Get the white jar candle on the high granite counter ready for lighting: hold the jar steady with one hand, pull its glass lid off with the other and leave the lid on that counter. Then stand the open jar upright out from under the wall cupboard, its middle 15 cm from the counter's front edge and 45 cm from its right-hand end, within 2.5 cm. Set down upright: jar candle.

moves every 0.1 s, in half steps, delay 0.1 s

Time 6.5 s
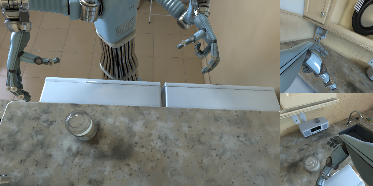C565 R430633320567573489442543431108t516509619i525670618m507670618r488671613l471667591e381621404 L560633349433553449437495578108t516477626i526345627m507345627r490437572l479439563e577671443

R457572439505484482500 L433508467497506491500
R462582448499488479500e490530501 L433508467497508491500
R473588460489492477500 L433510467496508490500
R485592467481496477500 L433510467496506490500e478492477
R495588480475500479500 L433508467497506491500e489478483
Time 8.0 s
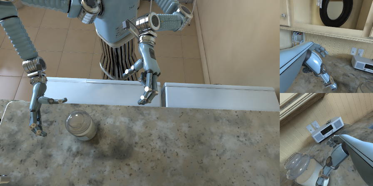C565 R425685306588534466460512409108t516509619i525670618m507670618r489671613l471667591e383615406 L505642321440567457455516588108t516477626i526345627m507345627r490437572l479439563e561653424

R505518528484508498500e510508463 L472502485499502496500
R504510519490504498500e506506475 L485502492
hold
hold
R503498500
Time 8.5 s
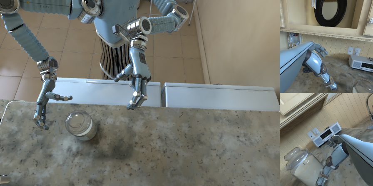C565 R426690312585527455454500411108t516509619i525670618m507670618r488671613l471667591e385617397 L498643318441569457457518588108t516477626i526345627m507345627r490437572l479439563e556651421

hold
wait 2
R501496501 L501498501
hold
hold
R503500500
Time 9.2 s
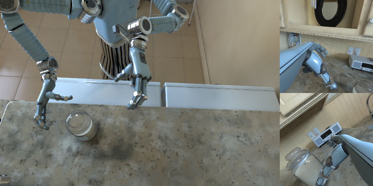C565 R426689312585527456454500411108t516509619i525670618m507670618r488671613l471667591e385617398 L498643318441568457457518588108t516477626i526345627m507345627r490437572l479439563e556651421

R516506493
R533512485
R552518476499500501500
R562520469
R560518471
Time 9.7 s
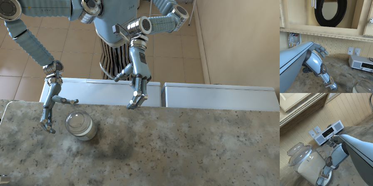C565 R435693308585528456454500411108t516509619i525670618m507670618r488671613l471667591e387620391 L498643318441568457457518588108t516477626i526345627m507345627r490437572l479439563e556651421

R556512475
R553508478 L500498503
R552504476
R543502479
R534502484
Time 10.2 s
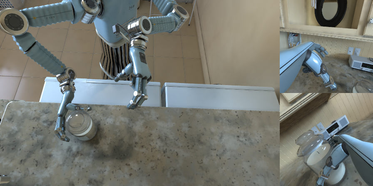C565 R449695301585528456454500411108t516509619i525670618m507670618r488671613l471667591e393626379 L498643318441568457457518588108t516477626i526345627m507345627r490437572l479439563e556651421

R519500493
hold
hold
R500500500t500504502i500495504m500495504r500494504l501496505
hold
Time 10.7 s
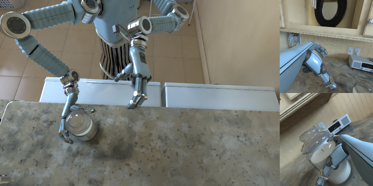C565 R453696299585528456454500411108t516509619i525670618m507670618r488671613l471667591e395627376 L498643318441568457457518588108t516477626i526345627m507345627r490437572l479439563e556651421

Rt501500500i500495504m500495504r500494503l500496505
Rt500498499i500495503m500495503r500495503l500496505
Ri500495503m500495503r500495503l500496504
Ri500495503m500495503r500495503l500496504
Ri500495503m500495503r500495503l500494505
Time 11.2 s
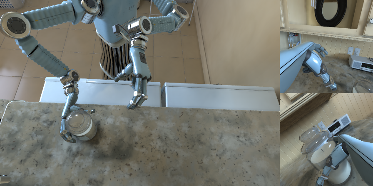C565 R453696299585528456454500411108t516510619i525661624m507661624r489661620l473658601e395627376 L498643318441568457457518588108t516477626i526345627m507345627r490437572l479439563e556651421

Ri500495503m500495503r500495502
Ri500495502m500495502r500495502l500495502
Ri500495501m500495501r500495501l499501500
Ri500495500m500495500r500494500
Ri500495500m500495500r500495500
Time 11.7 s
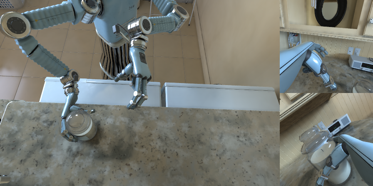C565 R453696299585528456454500411108t516509619i525653628m506653627r489653623l472652606e395627376 L498643318441568457457518588108t516477626i526345627m507345627r490437572l479439563e556651421

Ri500495500m500495500r500495500
Ri500495500m500495500r500500501
Ri500495500m500495500r500501500
Ri501500500m500499500r500499500
Rt500505502i500497501m500498500r500499500
Rt500510504i499492502m500496501r500498501l500499501
Rt500513505i499488502m500493501r500497501
Rt500510504
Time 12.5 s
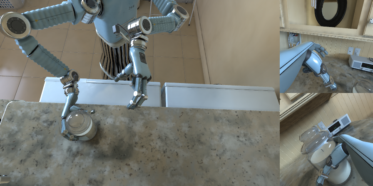C565 R453696299585528456454499411108t516514621i525646627m506647627r489649623l472652606e395627375 L498643318441568457457518588108t516477626i526345627m507345627r490437572l479439563e556651421

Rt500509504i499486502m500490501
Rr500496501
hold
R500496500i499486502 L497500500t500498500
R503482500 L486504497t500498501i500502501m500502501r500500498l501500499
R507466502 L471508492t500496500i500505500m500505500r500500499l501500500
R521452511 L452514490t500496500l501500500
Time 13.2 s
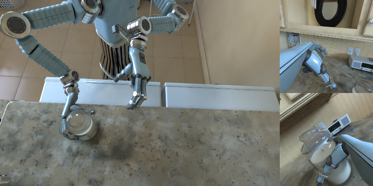C565 R453695299585528456454500411108t515517623i524645627m506647627r488649623l472651607e394627376 L497643317441568457457518588108t516476627i526345628m507345627r490437572l479439563e555651421

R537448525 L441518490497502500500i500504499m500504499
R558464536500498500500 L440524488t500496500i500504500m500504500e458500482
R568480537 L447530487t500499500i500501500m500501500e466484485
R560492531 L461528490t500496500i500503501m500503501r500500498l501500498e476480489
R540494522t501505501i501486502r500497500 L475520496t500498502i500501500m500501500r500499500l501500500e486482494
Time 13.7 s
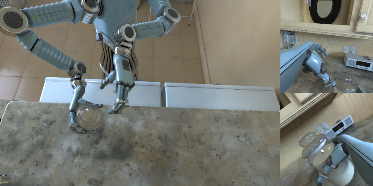C565 R464687305585528456454500411108t515517623i524645627m506645628r488647623l472651607e394626377 L482649313441568457458519589102t516471627i526352627m506352627r490437572l479439563e545650416

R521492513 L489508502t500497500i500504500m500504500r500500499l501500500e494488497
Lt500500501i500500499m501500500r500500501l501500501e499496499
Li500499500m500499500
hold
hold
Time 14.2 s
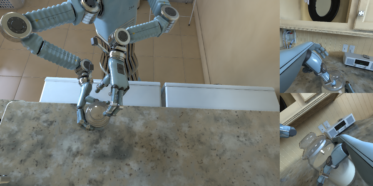C565 R470687308586528456454500411108t515515622i524645628m506645628r488647623l472651607e396628374 L478652312441568457457519589099t516469628i526354627m507354627r491437572l480439562e544648416

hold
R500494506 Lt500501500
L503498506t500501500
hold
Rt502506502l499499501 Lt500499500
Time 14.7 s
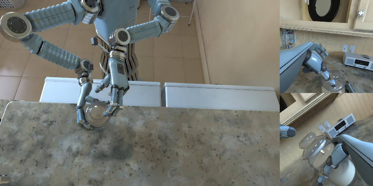C565 R470687308586528456455500411108t515515622i524645627m506645628r488647623l472651607e396627374 L478652312441568457458519589100t516470629i526353628m506353627r491437572l480439563e544648416

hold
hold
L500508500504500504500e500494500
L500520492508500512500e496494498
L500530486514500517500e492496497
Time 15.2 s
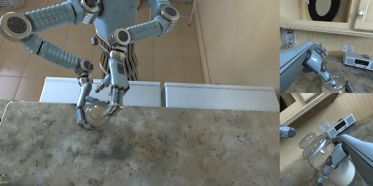C565 R470687308586528456455500411108t515515622i524645627m506645628r488646623l471651607e396628374 L478653312440568458457517589099t516469629i526353628m506353627r491437572l480439563e544648416

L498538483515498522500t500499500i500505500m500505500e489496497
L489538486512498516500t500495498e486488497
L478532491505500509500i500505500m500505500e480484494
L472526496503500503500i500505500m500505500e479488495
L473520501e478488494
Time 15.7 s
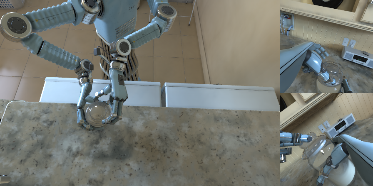C565 R470687308586528456455500411108t515515622i524645627m506645628r488646623l471651607e396628374 L475663308430563465456501590091t516465629i526359627m506358627r491437572l480439563e540645415

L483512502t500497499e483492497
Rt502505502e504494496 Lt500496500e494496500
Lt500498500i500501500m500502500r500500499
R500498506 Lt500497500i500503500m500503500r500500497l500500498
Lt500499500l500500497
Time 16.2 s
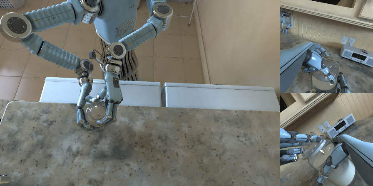C565 R470687308586528456455500411108t515514621i524644628m506645628r488646623l471651607e396627374 L471666307430563465456500590082t516461627i526363627m506363627r491437572l480439562e537644414

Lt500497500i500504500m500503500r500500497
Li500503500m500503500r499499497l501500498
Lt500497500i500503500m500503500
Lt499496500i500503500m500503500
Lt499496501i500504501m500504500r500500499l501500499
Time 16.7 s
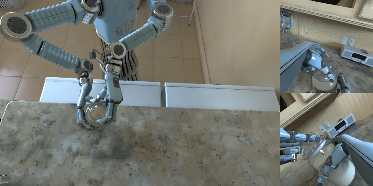C565 R470687308586528457455500411108t516514621i524644628m506645628r488646623l471651607e396627374 L471666307430563465456500590074t517458628i526367627m506367627r490437567l479439559e537644414

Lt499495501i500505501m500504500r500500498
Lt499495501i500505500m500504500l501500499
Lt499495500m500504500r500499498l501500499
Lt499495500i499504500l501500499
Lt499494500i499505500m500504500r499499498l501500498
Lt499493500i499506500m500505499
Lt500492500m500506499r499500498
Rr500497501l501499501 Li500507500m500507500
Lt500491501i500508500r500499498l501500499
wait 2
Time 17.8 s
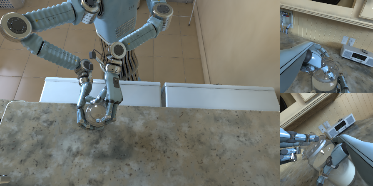C565 R470687308586527456455500411108t515514621i524644628m506644628r488646623l472650608e397627373 L471666307430563465456500590065t517453628i526371628m506371627r491437563l479438555e537644414

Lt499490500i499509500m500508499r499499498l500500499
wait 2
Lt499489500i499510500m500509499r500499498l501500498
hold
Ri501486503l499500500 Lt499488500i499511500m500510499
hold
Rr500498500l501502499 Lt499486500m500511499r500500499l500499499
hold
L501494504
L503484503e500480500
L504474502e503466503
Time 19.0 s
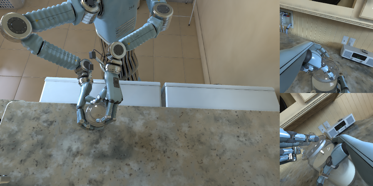C565 R470687308586527456454500411108t515514621i524644628m506644628r488646623l473651607e397628373 L471666307430563465455500589064t517452628i526371628m506371627r491436559l478437552e537643414

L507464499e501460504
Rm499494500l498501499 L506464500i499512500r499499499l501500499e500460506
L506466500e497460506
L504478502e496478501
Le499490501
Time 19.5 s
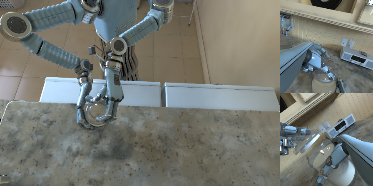C565 R470687308586527456455500411108t516513621i524644628m506644628r488645623l472650608e396628374 L472658306430563465456500590064t515452628i526371628m506371627r490435558l478437551e536633415

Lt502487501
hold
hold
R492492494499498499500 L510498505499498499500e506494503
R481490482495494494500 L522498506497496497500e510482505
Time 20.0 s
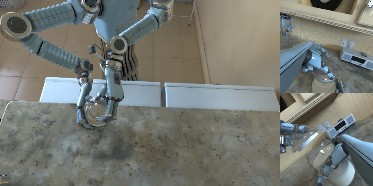C565 R470687308586528456455500411108t516513621i524644628m505644628r488645623l472649608e396628374 L473657306430563465456500590063t516451629i526372628m506371627r490435558l478437551e536632415

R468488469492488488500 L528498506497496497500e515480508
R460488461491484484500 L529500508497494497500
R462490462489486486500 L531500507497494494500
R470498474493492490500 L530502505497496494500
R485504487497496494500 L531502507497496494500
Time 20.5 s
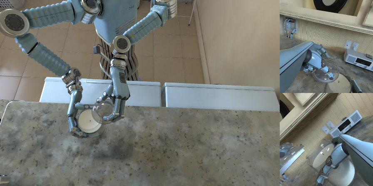C565 R462685299592514465465497406108t516513621i524643628m505644628r488645623l472649608e394626377 L480658307434564460452504587063t516451629i526372628m507371627r490435558l478437551e540629416

R493506496 L534500507496494496500
R499508501499500499500 L531500507497494497500
R500514503 L531500507499494496500
R500516503 L528500506497494494500
R500514503 L528500506497496494500
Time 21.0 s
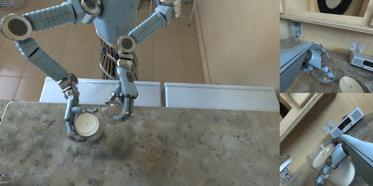C565 R460689297594511467467497406108t516513621i524643628m505644628r488645623l472649608e396629373 L489659307440566455447509584063t516451629i526372628m507371627r490435558l478437551e545630418

R500508503t500506502m501494500r500497501 L531500507496496496500e514494506
L531500507496494496500e513492507
L528500506499494496500e511498506
L528500506499494496500
L525504506497496497500
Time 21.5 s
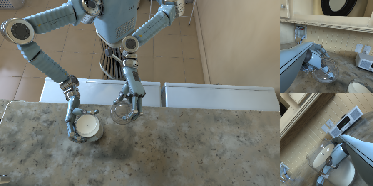C565 R460691297594511466467497406108t516513621i524643628m506643628r488645623l472649608e397630372 L497660307445568451443514581063t516451629i526372628m507371627r490435558l478437551e549630420

R501494504 L522508506497496497500
L520518506497496497500
L515530505497498497500
L510556505
L506580503
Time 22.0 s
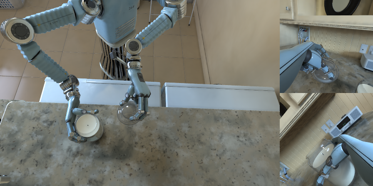C565 R460691297594511466467497406108t516513621i524643628m506643628r488645623l472649608e397630372 L502664308449568447441517579063t516451629i526372628m507371627r490435558l478437551e552633420

L501596504
L500600503e492568494
L500598503e487564495
L500594503e487564498
L500578506t502487499e489556500
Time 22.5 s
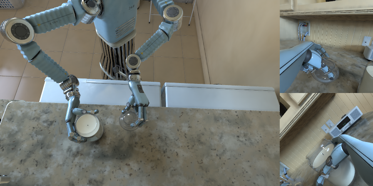C565 R460691297594511466467497406108t516513621i524643628m506643628r488645623l472649608e397630372 L503693307448568448442517579063t516451629i526372628m507371627r490435558l478437551e550655419

L501554504e490540501
L501536504e490526501
L501528504t501488500i499510499m500510499
L500516503t500495501i499505500m500505500
Lt500501500i500501500m500501500l500500501
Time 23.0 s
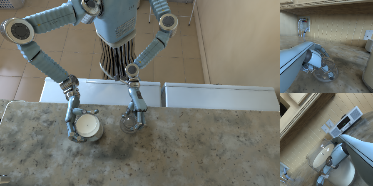C565 R460691297594511466467497406108t516513621i524643628m506643628r488645623l472649608e397630372 L503705308448568447442517579064t517451628i526371628m506371627r490435558l478437551e548662419

Lt500503500i500498500m500498500l500500501
Lt500501500i500499500m500499500l501500500
R500498503 Lt500502500i500498500m500497500l501500499
R500502503 Lt500503500i500497500m500497500
R500506503 L501498504t499509499i500491500m500490500r501503504l501502504
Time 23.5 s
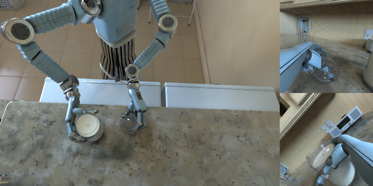C565 R460691297594511466467497406108t516513621i524643628m506643628r488645623l472649608e397630372 L503706308448568448441517579069t517454628i526369628m506369627r490435558l478437552e548663419

R500506503 Lr501501504l500501504
Lt499504499m500495500r501501509l501501507
Li500499499
Rt499507503r500498500l498503498 Lt500499500m500501500r499500504l501499503
Lr499500503l501500502
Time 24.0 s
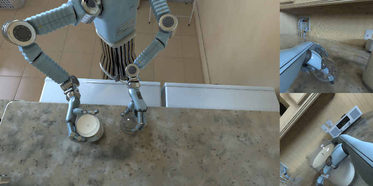C565 R460693297594511466467496406108t516513621i525643629m506643628r488645624l472649608e398631371 L503706308449568447441517579086t516462627i526360628m506360628r491437567l479439559e548663419

Ll501500502
Rl502500500 Lr500500503
L500500500r500500503l501500502
L500500497
hold
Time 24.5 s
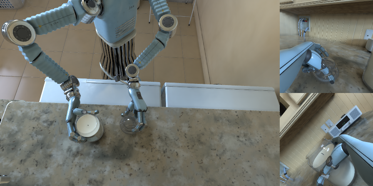C565 R460693297594511466467497406108t515513621i525643628m507643628r489645623l472651607e398631371 L503706308449568447441517579085t516462627i526360627m506361628r491437571l479439562e548663419

hold
R501496501
hold
hold
hold
hold
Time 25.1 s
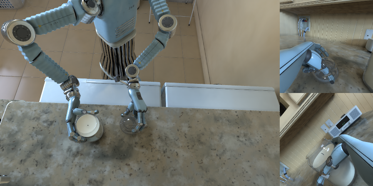C565 R459693297594511466467497406108t515513621i525643628m507644628r489645623l473651607e398631371 L503706307449568447441517579085t516462627i526360627m506361628r491437572l479439563e548663419

R501500501t501503501i500493501m500497500r500499500 Lt500507501i499489500m500487500
Rt500499500i500500501m500499500r500499500 Lt500512500i500484500m500484500
Rt500498498i500502500m500502500r500502500l500501499 Lt500513499
Rt500497498i500504500m500504500r500504500l500503498 Lt500510498i500495500
Rt500496498i500514496m500513497r500516496l499512489
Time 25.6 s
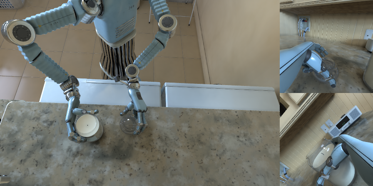C565 R459693297594511466467497406108t515511621i525645629m507645628r489646623l473651607e398631371 L503706307449568447441517579108t516472628i526346627m506346628r491437572l479439563e548663419

Rt501497499i500526488m500522492r500518493l500511489
Ri500520490m500517493r500517492l500508492
Rt502498498m500512493r500511494l500505494
Ri500501499m500505496l499505494
R501500499t501498498r500502498l499505495
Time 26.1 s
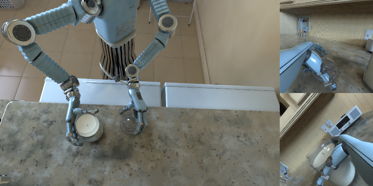C565 R460693297594511467467497406108t516510620i525670618m507668620r488669615l473663596e398631371 L503706307449568447441517579108t516477626i526345627m506345628r491437572l479439563e548663419

hold
hold
R493500504 L506492503
R479500509 L514478506
R459498514 L522460515
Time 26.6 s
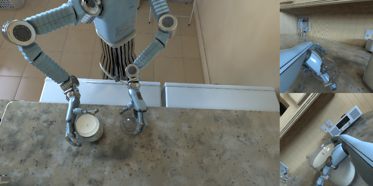C565 R459693298594511466467497406108t517509619i525670618m507670618r488671613l472667591e398631371 L503706308449568447441517579108t516477626i526345627m506345628r491437572l479439563e548662419

R440496524t499499499 L526446525e541458511
R427490528t499500500 L522438535
R423480529 L508434550
R426472529 L498434562e542452521
R434466526 L491436569e536450521
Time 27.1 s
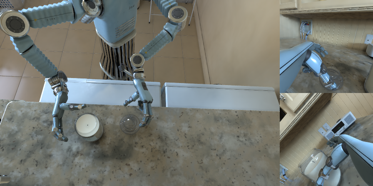C565 R443691303594511466467497406108t516509619i525670618m507670618r488671613l472667591e392625379 L508692315449568447441517579108t516477626i526345627m506345628r491437572l479439563e559652423

R449466518 L487440568e531452521
R466472513 L488446560
R480484508 L491456549
R490494504 L493468537
R499498501 L495480521
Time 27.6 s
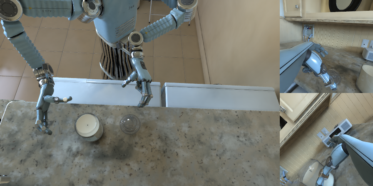C565 R430683308594511467467497406108t516509619i525670618m507670618r488671613l472667591e388618390 L505675333449568447441517579108t516477626i526345627m506345628r491437572l479439563e568640429

hold
L500498503
hold
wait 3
R501500499
hold
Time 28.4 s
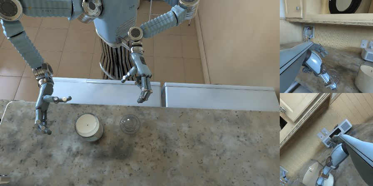C565 R430683308594511466467497406108t516509619i525670618m507670618r488671613l472667591e388618390 L505674335449568447441517579108t516477626i526345627m506345628r491437572l479439563e568640430

R500500500
hold
hold
hold
hold
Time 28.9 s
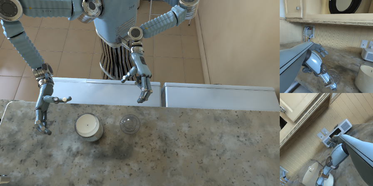C565 R430683308594511466467497406108t516509619i525670618m507670618r488671613l472667591e389618390 L505674335449568447441517579108t516477626i526345627m506345628r491437572l479439563e568640430

hold
hold
hold
hold
hold
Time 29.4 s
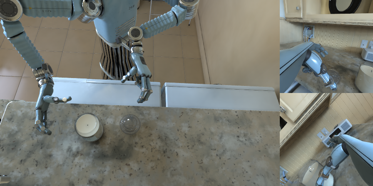C565 R430683308594511466467497406108t516509619i525670618m507670618r488671613l472667591e389618390 L505674335449568447441517579108t516477626i526345627m506345628r491437572l479439563e568640430

done
